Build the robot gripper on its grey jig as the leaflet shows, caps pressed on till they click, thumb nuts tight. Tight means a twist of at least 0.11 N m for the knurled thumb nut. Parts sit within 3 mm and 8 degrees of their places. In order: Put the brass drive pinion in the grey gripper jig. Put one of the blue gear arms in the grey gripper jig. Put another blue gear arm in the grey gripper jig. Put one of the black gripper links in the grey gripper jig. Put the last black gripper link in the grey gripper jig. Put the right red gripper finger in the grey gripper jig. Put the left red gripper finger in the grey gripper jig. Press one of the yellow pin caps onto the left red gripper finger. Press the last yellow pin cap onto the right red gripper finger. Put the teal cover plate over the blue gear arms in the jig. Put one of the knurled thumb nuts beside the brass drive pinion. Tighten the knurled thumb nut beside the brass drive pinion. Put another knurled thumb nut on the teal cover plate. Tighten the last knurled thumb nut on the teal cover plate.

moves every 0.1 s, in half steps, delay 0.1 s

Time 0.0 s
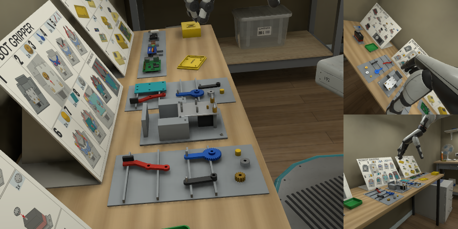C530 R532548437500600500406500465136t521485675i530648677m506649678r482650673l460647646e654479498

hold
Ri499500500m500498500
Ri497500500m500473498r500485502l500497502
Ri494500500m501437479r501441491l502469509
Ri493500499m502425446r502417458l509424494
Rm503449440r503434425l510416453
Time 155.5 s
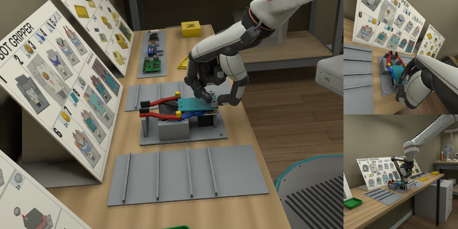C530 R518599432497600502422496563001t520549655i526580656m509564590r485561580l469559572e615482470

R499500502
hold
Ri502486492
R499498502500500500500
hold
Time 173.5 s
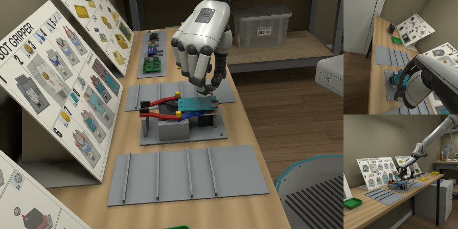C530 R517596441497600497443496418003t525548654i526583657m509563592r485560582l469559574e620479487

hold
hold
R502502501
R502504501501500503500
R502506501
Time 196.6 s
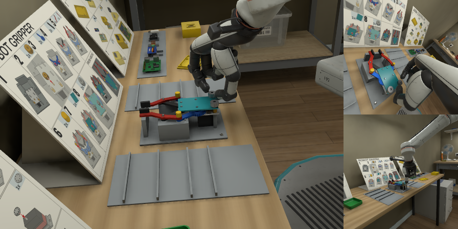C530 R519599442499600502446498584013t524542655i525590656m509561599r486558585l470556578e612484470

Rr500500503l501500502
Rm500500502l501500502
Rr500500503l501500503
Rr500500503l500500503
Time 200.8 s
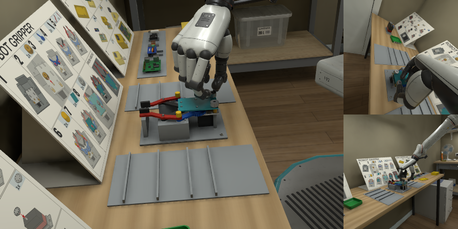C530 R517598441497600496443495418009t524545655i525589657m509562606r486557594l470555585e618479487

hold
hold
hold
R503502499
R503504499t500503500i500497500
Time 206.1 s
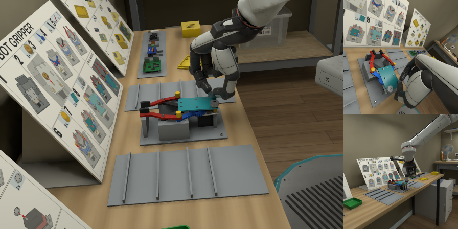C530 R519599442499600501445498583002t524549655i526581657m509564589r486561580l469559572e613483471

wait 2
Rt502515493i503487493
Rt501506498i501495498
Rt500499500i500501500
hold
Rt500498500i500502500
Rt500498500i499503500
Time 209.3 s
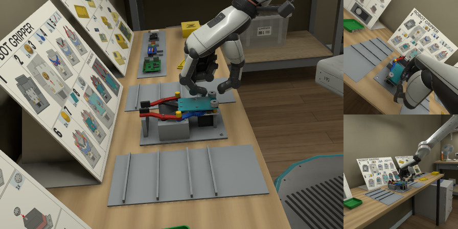C530 R518598442498600499401497484009t524545654i525589657m509562605r486557593l470556584e630477486

R499498502499482502500
R502500501497482501500
R501500503498482499500
R499498502500482500500
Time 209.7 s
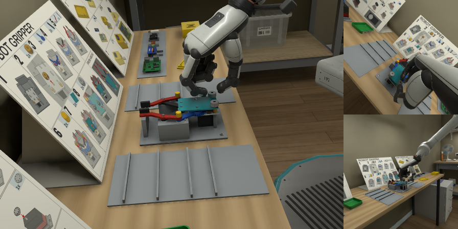C530 R518598442497600498405497470009t524545654i525589657m509562605r486557593l470556584e630477487

R500498500500480500500
R500498500498480499500
R500498500497480501500
R500498500499480502500
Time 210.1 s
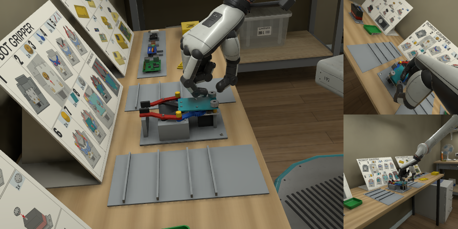C530 R518598442497600498410497457009t524545654i525589657m509562605r486557593l470556584e628478487

R500500500500480500500
R500500500498480499500
R500500500498474499500
R499498502499464502500
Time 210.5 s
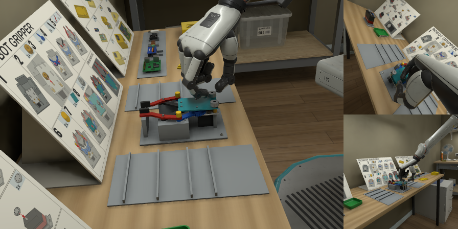C530 R518598441498600497418496443009t524545654i525589657m509562605r486557593l470556584e626478487

R499500502499456502500
R499500502498458499500
R499500502498464499500
R501500503498476499500
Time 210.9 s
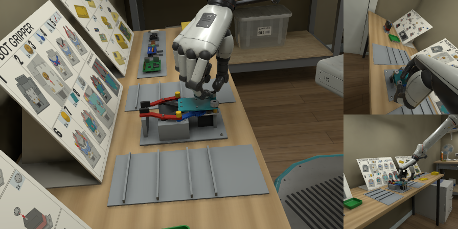C530 R517598441497600496439495421009t524545654i525589657m509562605r486557593l470556584e620479487

hold
hold
R502500501
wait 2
R503500499
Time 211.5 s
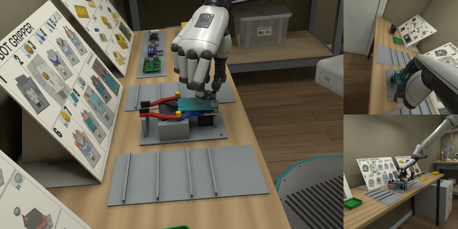C530 R517598441498600495445495417009t524545654i525589657m509562605r486557593l470556584e617480487

hold
hold
R499502502
R499504502t500502500i500497499
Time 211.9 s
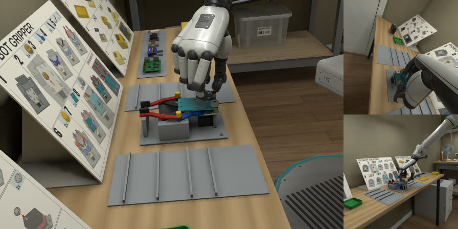C530 R517598441498600495445495417009t524545654i525589657m509562605r486557593l470556584e617480487

R501502503t500504500i501494500
hold
Rt500503500i501495500
Rt500498500i500499499
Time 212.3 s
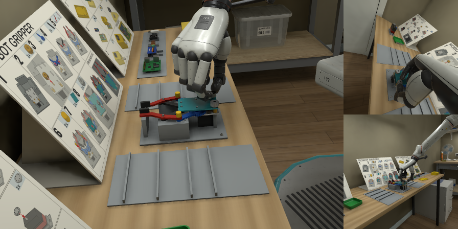C530 R517599441498600495445495417003t524548655i526584657m509562605r486557593l470556584e616480487

Rt501505497i501493496m500500498r500500498l501500499
Rt502512494i502487493m500499495r500500496l501500496
Rt502517492i503483491r500500496
Rt502514494i503486493m500500495r500500496l501501496
Rt502516493i503484492m500500495r500500496l501501496
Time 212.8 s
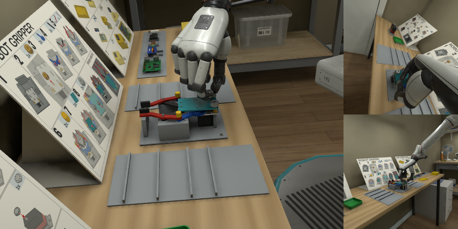C530 R517599441498600496445495417001t524549654i526582656m509561601r486557589l470556581e616480487

Rm500500496r499500496
R502500501t502518492i503483491m500500496r499501496l500501497
Rm500500496r500501496l500501497
R502500501500502500500m500500496r500501496l500501497
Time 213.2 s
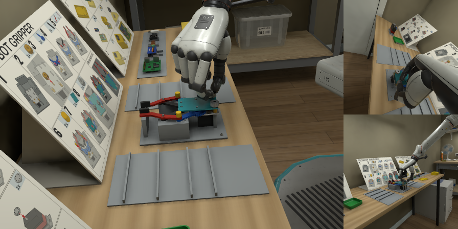C530 R517599441498600496445495417001t524549654i526581656m509561595r486557584l470558576e616480487

R502500501500516500500m500501496r500501497l500501497
R501500503500530500500
R501500503500536500500m500502498r499502499l500501499
R501500503500538500500
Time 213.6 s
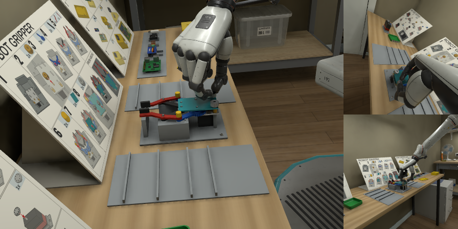C530 R517599441498600496433496426001t524550654i526582656m509562590r486558581l469559573e619479487

R501500503502538501500
R503502504502536501500r500502499
R503502504502530501500
R501502503502526501500
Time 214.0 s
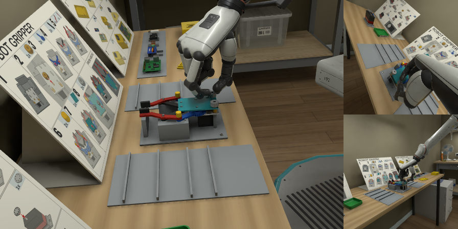C530 R517599441498600496415496447002t523550654i526582656m509564589r486560580l469559573e625478487

R501502503500524500500
R501502503500522500500
R501502503502518501500
R501502503502516501500
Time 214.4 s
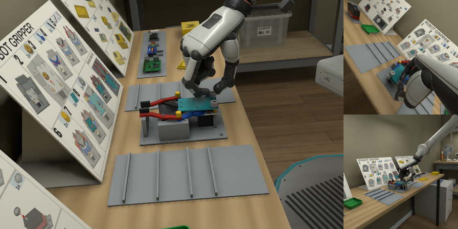C530 R517599442497600497407496463002t523550654i526581656m509564589r486561580l469559573e628478487

R501502503500518500500
R501502503501518498500
R501502503501520498500
R501502503500520500500
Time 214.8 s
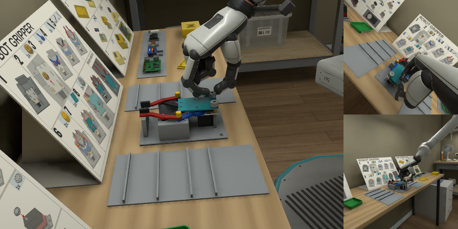C530 R517599442497600498403497475002t523550654i526581656m509564589r486561580l469559573e629478487

R503502504500522500500
R503502504501528498500
R503502504503534499500
R503502504503538499500
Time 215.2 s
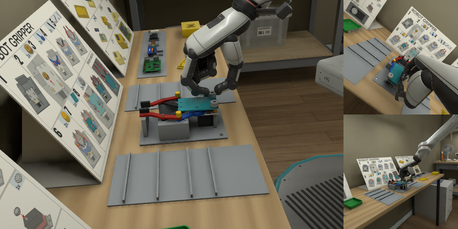C530 R518599442497600498400497494001t522550654i526581656m509564589r486561580l469559573e629478486

R503502504502538501500
R503502504500538500500t506518491
R503502504501538498500
R503502504501538498500
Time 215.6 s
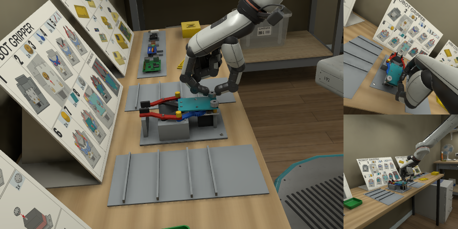C530 R518599442496600498402497522001t521550655i526581656m509564589r486561580l469559573e627478484

R503502504503538499500
R503502502503538499500
R502502501502540497500
R502502501501540498500
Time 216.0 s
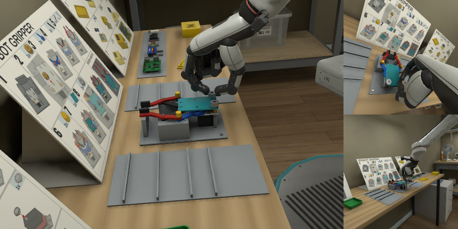C530 R518599442496600500412497548001t521550655i526581656m509564589r486561580l469559573e623479480

R503502502501538498500
R503502504501538498500t508518490
R503502502501538498500
R502502501501530498500t509519490i503485492
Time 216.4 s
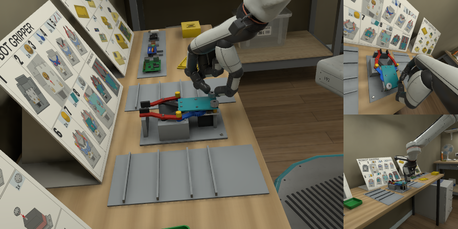C530 R518599442497600501430497571001t521549655i526580655m509564589r486561580l469559573e618481475

R500502500501518498500
R500502500501514498500
R500502500501514498500
R500500500500498500500
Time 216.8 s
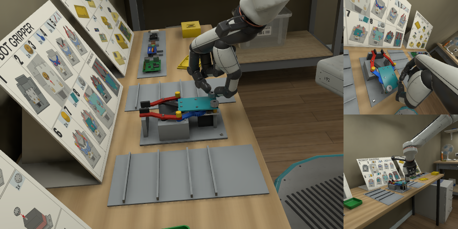C530 R519599443498600502440498580001t520549655i527580655m509564589r486561580l469559573e614482472

hold
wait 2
Rt510519489i502485493
R500498500500500500500
hold
